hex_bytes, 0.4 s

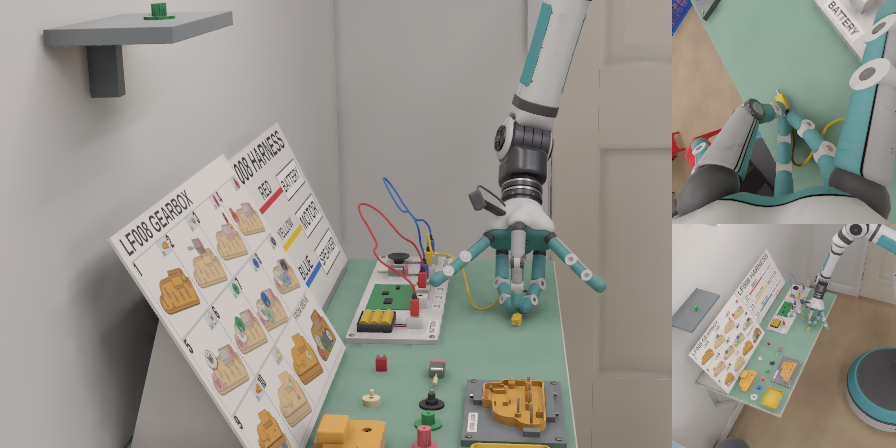R 237 493 1494, -13 77 -62, 16 63 76, 7, tips 0 -11 147, 112 -36 130, 7 9 147, -7 9 147, -110 -36 131. Camera 521, -1 24 97, 100 4 0

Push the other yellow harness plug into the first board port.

7FB7B2792800800800F5280080080080080080080E8037FB7F68067F38047FF804
